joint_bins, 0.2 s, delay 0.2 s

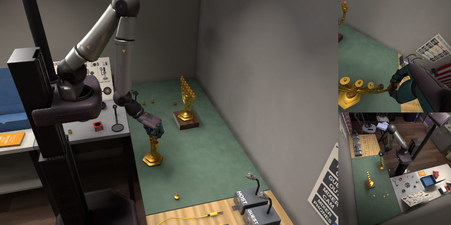R joints 13 43 -17 142 -17 -45 15, 365 -135 249, 4 -2 -100, 94 -34 4, 11, tips 15 34 124, 23 61 126, 6 59 125, -10 43 56, -22 42 51. Torso joints 884. Base. Camera 205 -1037 1024, 20 79 -58, 97 -24 0

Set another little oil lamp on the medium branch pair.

128 130 129 128 129 126 128 0 128 128 128 128 128 128 128 128 128 128 128 128 128 128 128 128 128 128 128
